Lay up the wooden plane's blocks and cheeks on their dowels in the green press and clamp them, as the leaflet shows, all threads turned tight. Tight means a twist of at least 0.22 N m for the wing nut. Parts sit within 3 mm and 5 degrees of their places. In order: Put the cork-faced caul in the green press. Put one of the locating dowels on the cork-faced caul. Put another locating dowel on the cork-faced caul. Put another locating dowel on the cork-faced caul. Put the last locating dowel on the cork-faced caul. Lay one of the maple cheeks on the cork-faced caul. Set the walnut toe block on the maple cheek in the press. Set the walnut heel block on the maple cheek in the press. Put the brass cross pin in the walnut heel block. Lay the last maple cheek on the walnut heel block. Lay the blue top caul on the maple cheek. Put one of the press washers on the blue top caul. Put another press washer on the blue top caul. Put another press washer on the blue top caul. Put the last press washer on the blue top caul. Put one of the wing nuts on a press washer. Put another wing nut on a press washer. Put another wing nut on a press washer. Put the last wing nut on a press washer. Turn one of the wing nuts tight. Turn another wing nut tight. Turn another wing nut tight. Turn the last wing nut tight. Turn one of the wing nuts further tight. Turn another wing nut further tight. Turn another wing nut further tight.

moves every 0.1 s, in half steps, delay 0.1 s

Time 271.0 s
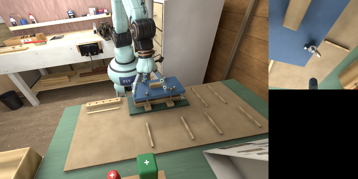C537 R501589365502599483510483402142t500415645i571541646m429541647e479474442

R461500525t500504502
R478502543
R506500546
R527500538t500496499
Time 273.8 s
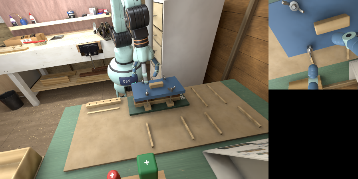C537 R503579375509599494583489446089t500418647i532519647m466519647e476471450

R497502512501460502500i489494500m511494500
R497502512502460503500t500510501i497498499m504498499
R497502512502460503500t500522501i489493495m512493495
R496502511500460503500t500515499i498499500m504498500
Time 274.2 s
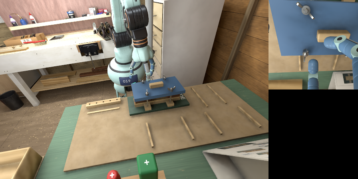C537 R502579378509600498596491473067t500429648i523513645m476514646e476471450

R496502511500460503500t500518498m502499501
R497500512500460503500t500515498
R497502512501460504500t500515500
R495502514501460504500t500512500
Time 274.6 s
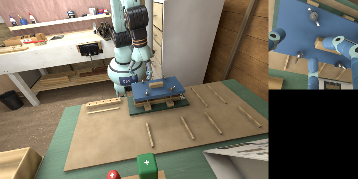C537 R501579381507600500600493504051t500450647i522513647m478513647e476471451

R496502511500460503500t500512500
R496502511500460503500t500512500
R497504512500460503500t500512500
R497504512500460503500t500512500
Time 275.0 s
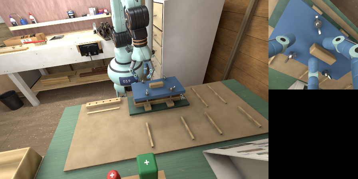C537 R500580383504600501595495530042t500463647i522513647m478513647e476470452

R497504512500460503500t500504499i495497498m505497498
R494504512498460501500t500511496i484491493m516491493
R494506512498462501500t500503499i497498499m503498499
R497508512500462503500t500510497i492495496m508495496
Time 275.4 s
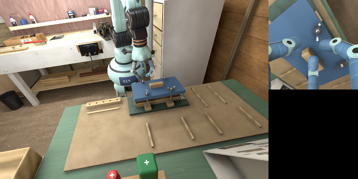C537 R499581386503600501582497558022t500474645i513508643m487508643e475470453

R499508511497464502500t500500502i509505504m490505504
R497512512497464502500
R496516511498466501500
R498520507498474501500
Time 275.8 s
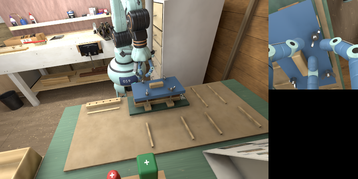C537 R498583388500600500563500578029t500476646i519511646m480511646e475469455

R498522504500486500500m499501500
R500514503500494500500
hold
hold
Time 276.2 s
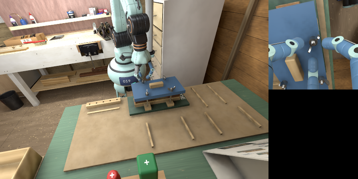C537 R498587389500600500555500584033t500475646i521512647m479512646e476470453

hold
hold
R500514500
R500526500500498500500
R499530498
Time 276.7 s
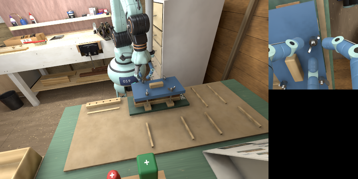C537 R498589389500600500555500584033t500475646i521512647m479512646e476470452

R499528498
R500518500
hold
hold
